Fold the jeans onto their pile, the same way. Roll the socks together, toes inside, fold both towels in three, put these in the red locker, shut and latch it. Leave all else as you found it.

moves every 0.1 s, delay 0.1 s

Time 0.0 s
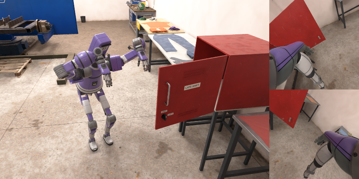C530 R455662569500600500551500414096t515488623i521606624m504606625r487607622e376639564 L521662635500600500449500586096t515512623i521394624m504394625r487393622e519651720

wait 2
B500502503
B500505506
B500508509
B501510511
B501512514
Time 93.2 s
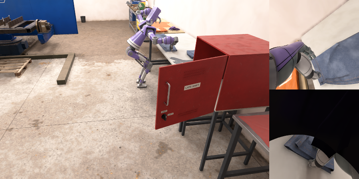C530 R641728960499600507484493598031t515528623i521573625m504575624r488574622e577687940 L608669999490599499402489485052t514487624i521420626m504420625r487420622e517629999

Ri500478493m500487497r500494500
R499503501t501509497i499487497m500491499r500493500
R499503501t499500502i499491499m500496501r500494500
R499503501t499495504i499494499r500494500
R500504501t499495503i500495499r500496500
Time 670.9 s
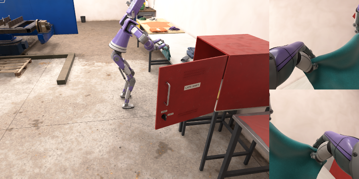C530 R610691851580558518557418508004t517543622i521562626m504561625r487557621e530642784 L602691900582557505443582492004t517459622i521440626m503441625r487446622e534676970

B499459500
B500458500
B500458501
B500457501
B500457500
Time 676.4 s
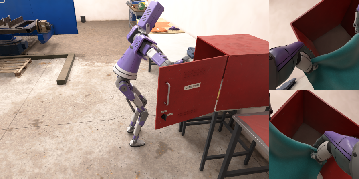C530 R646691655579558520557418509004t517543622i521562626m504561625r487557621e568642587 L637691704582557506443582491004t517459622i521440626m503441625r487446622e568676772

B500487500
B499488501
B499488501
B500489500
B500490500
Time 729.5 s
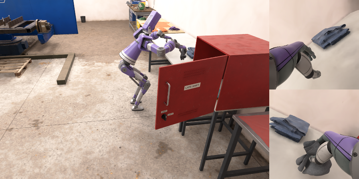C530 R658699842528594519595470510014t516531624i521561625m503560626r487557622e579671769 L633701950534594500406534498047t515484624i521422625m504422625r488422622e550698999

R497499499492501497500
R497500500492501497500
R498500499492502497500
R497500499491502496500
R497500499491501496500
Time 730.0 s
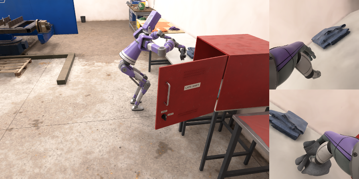C530 R657698841533594504593466512014t516531624i521561625m503560626r487557622e581671770 L633701950534594500406534498047t515484624i521422625m504422625r488422622e550698999

R497500499491501497500
R497500499492502497500
R498499499494502497500
R498500500495501498500
R499500500
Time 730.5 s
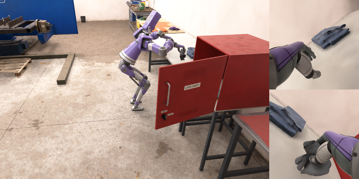C530 R656698840539592490592463514014t516531624i521561625m503560626r487557622e584672772 L633701950534594500406534498047t515484624i521422625m504422625r488422622e550698999

hold
hold
hold
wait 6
B499499500
B499497500
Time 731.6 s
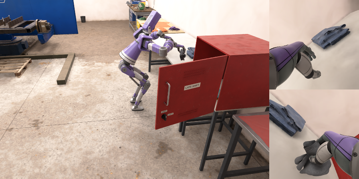C530 R655698840539591488592463515014t516531624i521561625m503560626r487557622e584672772 L633701950534594500406534498047t515484624i521422625m504422625r488422622e549698999

B498495500
B497493500
B496491500
B495488500
B494486500
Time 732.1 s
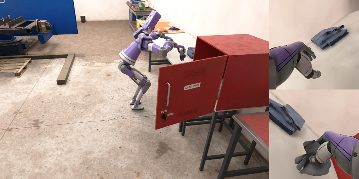C530 R654698835539591488592463515014t516531624i521561625m503560626r487557622e583672767 L631701946534594500406534498047t515484624i521422625m504422625r488422622e548698997

B492484500
B491482500
B491479500
B490477500
B489476499
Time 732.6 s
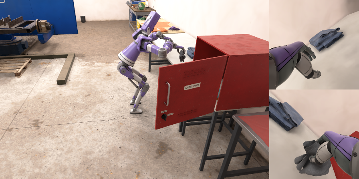C530 R652698824539591488592463515014t516531624i521561625m503560626r487557622e580672757 L629701935534594500406534498047t515484624i521422625m504422625r488422622e545698986

B488474499
B488472500
B487470500
B486468500
B485467500
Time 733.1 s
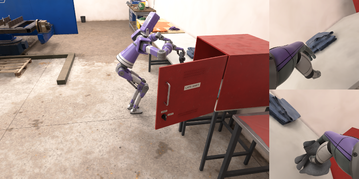C530 R647698808539591488592463515014t516531624i521561625m503560626r487557622e576672740 L624701918534594500406534499047t515484624i521422625m504422625r488422622e541698970

B484466500
B484464500
B484463500
B483462499
B482461499
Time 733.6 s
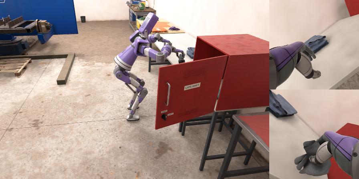C530 R642698788539591488592463515014t516531624i521561625m503560626r487557622e570672720 L619701898534594500406534499047t515484624i521422625m504422625r488422622e536698950

B482461500
B482460500
B482460500
B482459500
B482459500
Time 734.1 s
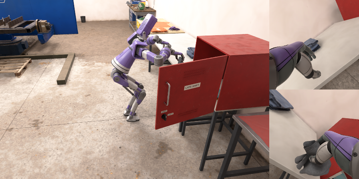C530 R635698765539591488592463515014t516531624i521561625m503560626r487557622e564672697 L613701875534594500406534499047t515484624i521422625m504422625r488422622e530698927

B482459499
B481459499
B481458500
B481458500
B482459500
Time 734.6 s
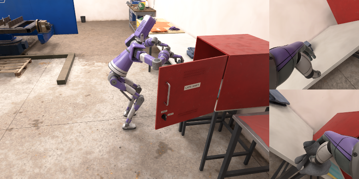C530 R629698741539591488592463514014t516531624i521561625m503560626r487557622e557672674 L606701852534594500406534499047t515484624i521422625m504422625r488422622e524698903

B483461500
B483461500
B483462499
B483463499
B484464500
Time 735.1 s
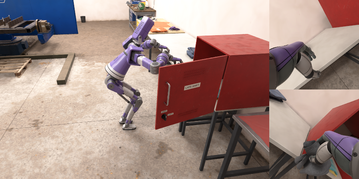C530 R623698719539591488592463514014t516531624i521561625m503560626r487557622e551672652 L601701829534594500406534499047t515484624i521422625m504422625r488422622e518698881

B485466500
B485466500
B485468500
B486469500
B487471500
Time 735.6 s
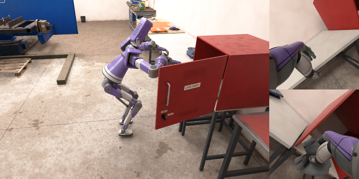C530 R618698700539591488592463514014t516531624i521561625m503560626r487557622e546672633 L595701811534594500406534499047t515484624i521422625m504422625r488422622e513698863

B488473500
B488474500
B490477499
B491479499
B491481500
